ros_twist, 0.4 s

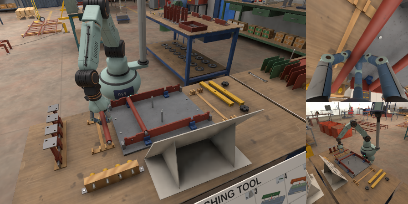R 441 -177 77, 0 11 -99, -1 99 11, 14, tips 0 -23 147, 6 9 141, -6 9 140. Base. Camera 1174 -179 676, -77 27 -58, 36 93 -4

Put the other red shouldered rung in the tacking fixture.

twist: {linear: {x: -0.007, y: 0.129, z: 0.131}, angular: {x: 0.00, y: 0.00, z: 0.00}}
gripper: {position: 0.000}
thumb: {thumb_x: 0.000, thumb_y: 0.000, thumb_z: 0.000}
index: {index_x: 0.000, index_y: 0.000, index_z: 0.000}
middle: {middle_x: 0.000, middle_y: 0.000, middle_z: 0.000}
cmd_vel: {linear: {x: 0.000, y: 0.000}, angular: {z: 0.000}}
